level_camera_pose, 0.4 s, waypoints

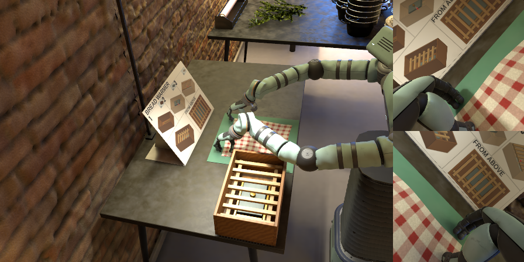R 92 1072 1364, 0 100 0, -95 0 32, 32, tips 12 17 104, 17 62 105, 4 61 105. L 26 1072 1159, 0 100 0, 95 0 -32, 32, tips 11 -17 104, 18 -62 105, 3 -61 105. Base. Camera 1868, -6 64 77, 100 9 0
R523768591500600500405500532032t500500500i500500500m500500500 L506768540500600500595500468032t500500500i500500500m500500500 B500500500

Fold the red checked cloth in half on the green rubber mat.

R524769591500600500405500532023t501505500i500495500m500496500 L508769539500600500595500468023t501495500i500504501m500505500
